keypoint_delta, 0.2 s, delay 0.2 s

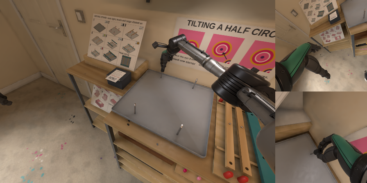R 179 387 669, 0 100 0, 0 0 100, 16, tips 15 32 124, 23 62 125, 6 63 125, -10 43 56, -22 42 51. L -405 273 178, 1 100 0, -11 0 -99, 96, tips 15 12 123, 21 -106 124, 4 -106 125, -13 -107 122, -28 -104 102. Base. Head -15 38. Camera 490, 2 68 73, 100 -2 0

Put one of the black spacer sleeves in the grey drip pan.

R500523499500500516500500485t499510497i499497499m500493497r500500500l501499501 L500500500 E499500
